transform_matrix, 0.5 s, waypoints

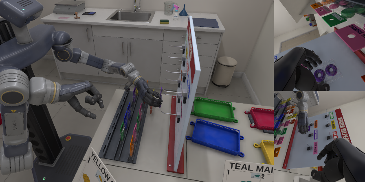R 497 -319 383, 60 0 -80, 30 93 23, 16, tips 15 25 125, 15 68 126, 7 44 74, -10 41 66, -21 39 60. L 679 9 181, 93 -1 -37, 1 100 1, 53, tips 15 -13 125, 21 -81 126, 4 -81 125, -13 -80 122, -27 -79 109. Base. Camera 705 -726 788, -15 78 -60, 98 18 0
right matrix: -0.738 0.300 0.604 0.497 0.376 0.927 -0.002 -0.319 -0.560 0.226 -0.797 0.383; gripper: 0.016; thumb: 0.015 0.025 0.125; index: 0.015 0.068 0.126; middle: 0.007 0.044 0.074; ring: -0.010 0.041 0.066; little: -0.021 0.039 0.060
left matrix: -0.371 0.009 0.929 0.679 0.009 1.000 -0.006 0.009 -0.929 0.006 -0.371 0.181; gripper: 0.053; thumb: 0.015 -0.013 0.125; index: 0.021 -0.081 0.126; middle: 0.004 -0.081 0.125; ring: -0.013 -0.080 0.122; little: -0.027 -0.079 0.109
base: 0.000 0.000 0.000

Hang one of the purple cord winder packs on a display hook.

right matrix: -0.738 0.300 0.604 0.497 0.376 0.927 -0.001 -0.319 -0.560 0.226 -0.797 0.383; thumb: 0.015 0.024 0.125; little: -0.021 0.039 0.059
left matrix: -0.376 0.009 0.927 0.709 0.018 1.000 -0.002 0.008 -0.926 0.016 -0.376 0.174; gripper: 0.038; thumb: 0.014 -0.017 0.124; index: 0.021 -0.079 0.125; middle: 0.004 -0.080 0.124; ring: -0.013 -0.079 0.122; little: -0.027 -0.078 0.109
